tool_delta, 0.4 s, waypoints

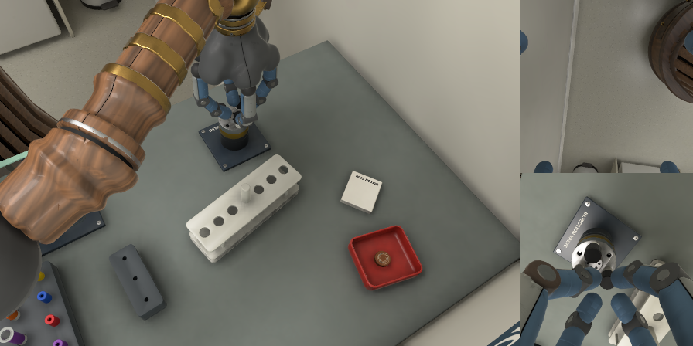R -28 557 457, 0 100 0, 35 0 -94, 22, tips 0 -21 179, 20 0 179, 0 21 179, -20 0 179. L -165 579 963, 1 100 -1, -6 -1 -100, 195, tips 0 110 179, 110 0 179, 0 -110 179, -110 0 179. Base. Camera 688, 2 86 50, 100 -2 0

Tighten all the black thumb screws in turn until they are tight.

R492499500500500413501t500500500i501500500m500500501r499500500 L500500501501499500500 B500500500
